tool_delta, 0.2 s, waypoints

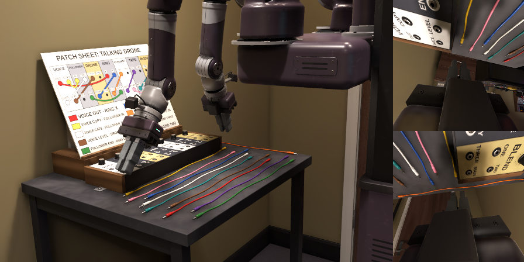R 83 335 1422, 22 90 37, -85 -1 53, 9. L -180 335 1031, -38 79 -48, 82 5 -57, 10. Base. Camera 409, -1 24 97, 100 3 0

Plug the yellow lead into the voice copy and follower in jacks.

R493499505501517500501 L498502510502500497501 B500500500
